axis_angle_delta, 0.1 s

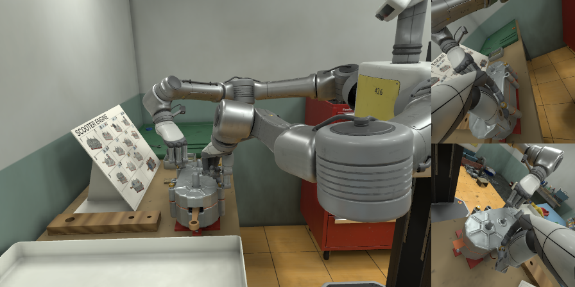R 684 -71 892, 1 0 -100, -50 86 0, 4, tips 17 36 122, 19 65 124, 7 47 80, -11 43 71. L 550 75 893, -1 2 -100, -43 90 2, 9, tips 17 -33 122, 18 -68 123, 7 -47 80, -10 -43 71. Base. Camera 546 822 1243, 2 -96 -30, -100 -1 -4

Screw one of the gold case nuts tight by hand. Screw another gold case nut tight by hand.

right position: -0.1 0.1 0.1; rotation: -0.01 0.02 1.00 26.2; gripper: 0.0; thumb: 0.1 0.3 0.0; index: 0.1 -0.3 0.0; middle: 0.0 0.0 0.0; ring: 0.0 0.0 -0.1
left position: 0.0 -0.1 0.0; rotation: -0.02 -0.02 1.00 25.1; gripper: 0.2; thumb: 0.1 -0.5 0.0; index: 0.0 0.3 0.0; middle: 0.0 0.0 0.0; ring: 0.0 0.0 0.0
base: 0.0 0.0 0.0
